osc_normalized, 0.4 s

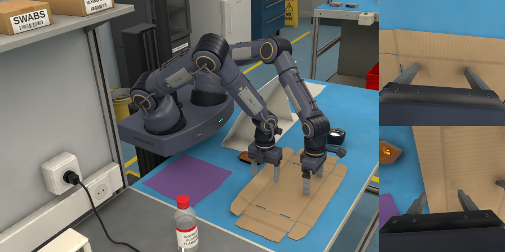R 451 -63 34, 2 -1 -100, 100 4 2, 75. L 598 13 15, 2 0 -100, 4 -100 0, 109. Base. Camera 1032 -1103 880, -59 66 -47, 77 63 -8

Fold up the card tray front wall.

[0.013, 0.000, 0.033, 0.000, 0.000, 0.000, -0.27, 0.000, 0.000, 0.000, 0.000, 0.000, 0.000, -1.00, 0.000, 0.000, 0.000]
